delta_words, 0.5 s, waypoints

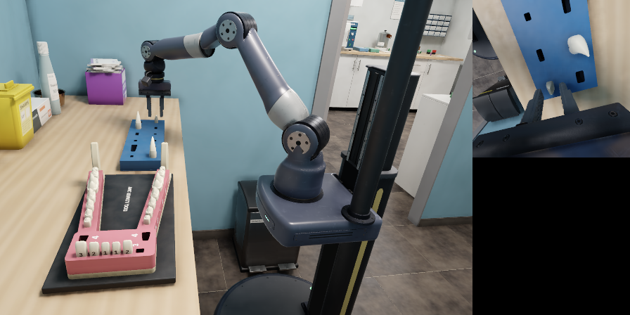R -271 383 1166, 0 100 1, -98 0 -19, 31. Base. Camera 453, 3 42 91, 100 -8 0

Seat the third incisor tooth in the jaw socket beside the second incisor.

R down 19 tipaway 0 B500500500
